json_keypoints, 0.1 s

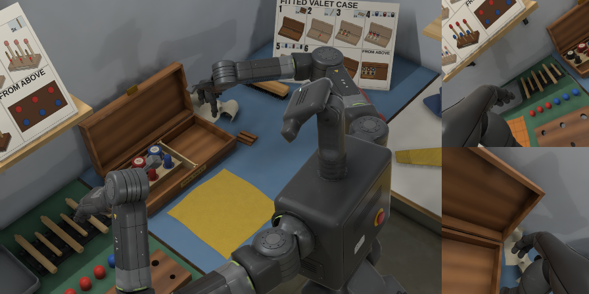R 597 -265 132, 0 0 -100, 87 -49 0, 60, tips 15 10 125, 24 85 126, 6 84 125, -10 40 66, -22 39 60. L 380 387 357, 0 0 -100, -100 0 0, 96, tips 15 12 123, 21 -106 124, 4 -106 125, -13 -107 122, -28 -104 102. Base. Camera -424 986 1496, 45 -57 -69, -81 -58 -5
{"right": {"points": [597.2, -265.0, 251.8, 562.7, -245.4, 131.7, 632.2, -284.7, 131.9], "thumb": [15.1, 9.5, 124.6], "index": [24.0, 84.5, 125.6], "middle": [6.0, 84.3, 125.1], "ring": [-10.0, 40.3, 66.0], "little": [-21.6, 38.7, 60.0]}, "left": {"points": [380.4, 387.5, 476.8, 322.2, 387.2, 356.9, 438.2, 387.2, 356.7], "thumb": [15.0, 12.0, 123.1], "index": [21.1, -105.7, 124.2], "middle": [4.0, -106.2, 125.3], "ring": [-12.6, -106.9, 121.5], "little": [-28.2, -104.4, 102.2]}, "base": [0.0, 0.0, 0.000]}

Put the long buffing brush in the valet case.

{"right": {"points": [599.4, -307.7, 249.4, 568.3, -283.1, 129.4, 630.6, -332.7, 129.5], "thumb": [15.2, 9.4, 124.6], "index": [24.1, 84.7, 125.6], "middle": [5.9, 84.4, 125.1], "ring": [-10.1, 40.2, 65.9], "little": [-21.4, 38.7, 60.0]}, "left": {"points": [380.4, 387.5, 476.6, 322.3, 387.3, 356.7, 438.3, 387.4, 356.5]}}
